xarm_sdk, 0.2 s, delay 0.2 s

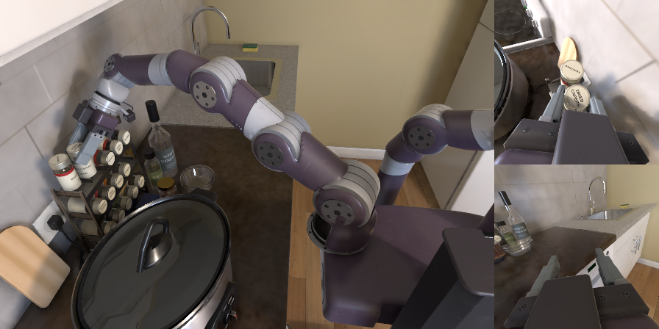R 404 214 78, 67 74 -5, 75 -67 0, 70. L 137 801 292, -57 45 -69, 59 81 3, 44. Camera -381 305 738, 76 13 -64, 15 -99 -3
right.set_servo_cartesian([404.4, 214.5, 78.1, 175.7, -87.3, 52.5])
right.set_gripper_position(635)
left.set_servo_cartesian([137.0, 801.2, 292.4, 177.2, -46.3, 145.8])
left.set_gripper_position(395)

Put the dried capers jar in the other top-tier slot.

right.set_servo_cartesian([404.5, 214.5, 78.1, 177.2, -87.3, 51.1])
left.set_servo_cartesian([142.4, 797.4, 296.7, 177.4, -46.3, 145.7])
left.set_gripper_position(531)
